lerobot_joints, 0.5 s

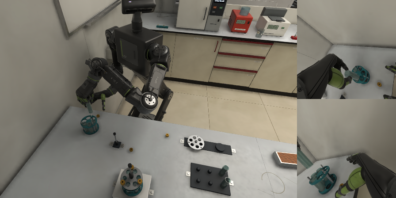R joints -5 9 -53 115 -67 -65 136, 415 -7 56, 79 48 -37, 56 -81 15, 96, tips 15 -12 123, 21 106 124, 4 106 125, -13 107 122, -28 104 102. L joints 69 29 -55 115 46 -103 58, 483 81 208, -1 0 -100, -99 12 1, 10, tips 15 -30 124, 15 -65 125, 7 -45 62, -10 -43 56, -22 -42 51. Torso joints 450. Base. Camera 726 740 824, -54 -49 -69, -68 73 1
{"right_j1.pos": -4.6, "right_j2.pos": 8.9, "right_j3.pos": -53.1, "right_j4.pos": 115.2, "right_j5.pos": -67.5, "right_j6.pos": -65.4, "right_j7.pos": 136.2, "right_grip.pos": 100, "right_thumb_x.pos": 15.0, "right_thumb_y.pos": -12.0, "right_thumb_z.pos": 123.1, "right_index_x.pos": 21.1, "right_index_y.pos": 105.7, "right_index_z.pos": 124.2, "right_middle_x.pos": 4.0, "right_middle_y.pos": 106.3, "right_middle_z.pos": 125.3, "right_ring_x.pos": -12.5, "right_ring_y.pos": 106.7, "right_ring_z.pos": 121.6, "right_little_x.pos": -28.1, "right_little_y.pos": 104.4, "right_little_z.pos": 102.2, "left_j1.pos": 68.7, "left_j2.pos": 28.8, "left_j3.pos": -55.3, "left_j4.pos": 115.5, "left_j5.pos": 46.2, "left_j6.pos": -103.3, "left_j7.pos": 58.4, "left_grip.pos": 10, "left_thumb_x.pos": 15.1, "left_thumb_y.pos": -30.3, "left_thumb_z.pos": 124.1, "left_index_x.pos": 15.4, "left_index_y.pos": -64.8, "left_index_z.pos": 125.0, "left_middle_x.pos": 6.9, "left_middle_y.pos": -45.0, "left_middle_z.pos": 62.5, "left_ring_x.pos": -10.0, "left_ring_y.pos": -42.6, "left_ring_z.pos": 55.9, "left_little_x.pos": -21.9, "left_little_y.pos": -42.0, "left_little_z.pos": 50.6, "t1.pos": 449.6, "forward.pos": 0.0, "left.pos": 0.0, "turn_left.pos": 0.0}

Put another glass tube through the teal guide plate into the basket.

{"right_j1.pos": -4.7, "right_j2.pos": 9.0, "right_j3.pos": -53.1, "right_j4.pos": 115.2, "right_j5.pos": -67.5, "right_j6.pos": -65.4, "right_j7.pos": 136.2, "right_grip.pos": 100, "right_thumb_x.pos": 14.9, "right_thumb_y.pos": -12.0, "right_thumb_z.pos": 123.1, "right_index_x.pos": 21.1, "right_index_y.pos": 105.6, "right_index_z.pos": 124.3, "right_middle_x.pos": 3.9, "right_middle_y.pos": 106.3, "right_middle_z.pos": 125.3, "right_ring_x.pos": -12.6, "right_ring_y.pos": 106.7, "right_ring_z.pos": 121.6, "right_little_x.pos": -28.2, "right_little_y.pos": 104.3, "right_little_z.pos": 102.2, "left_j1.pos": 65.1, "left_j2.pos": 29.2, "left_j3.pos": -57.3, "left_j4.pos": 115.7, "left_j5.pos": 42.4, "left_j6.pos": -100.1, "left_j7.pos": 59.0, "left_grip.pos": 0, "left_thumb_x.pos": 15.8, "left_thumb_y.pos": -40.4, "left_thumb_z.pos": 121.5, "left_index_x.pos": 17.1, "left_index_y.pos": -55.1, "left_index_z.pos": 122.8, "left_middle_x.pos": 6.9, "left_middle_y.pos": -45.1, "left_middle_z.pos": 62.4, "left_ring_x.pos": -10.1, "left_ring_y.pos": -42.8, "left_ring_z.pos": 55.9, "left_little_x.pos": -21.1, "left_little_y.pos": -41.2, "left_little_z.pos": 51.1, "t1.pos": 449.6, "forward.pos": -0.1, "left.pos": 0.1, "turn_left.pos": 0.0}
